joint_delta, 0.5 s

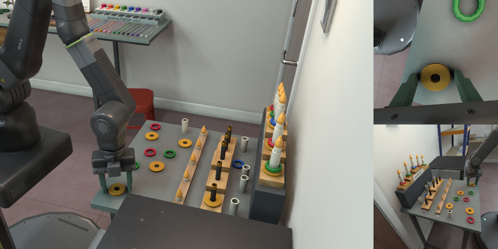R joints 85 42 108 0 30 62, 27 -395 14, 0 0 -100, 54 -84 0, 59. Torso joints 420. Base. Camera -545 -816 680, 78 30 -54, 38 -93 4

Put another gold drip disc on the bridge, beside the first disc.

R499493493501514501485 B500500500
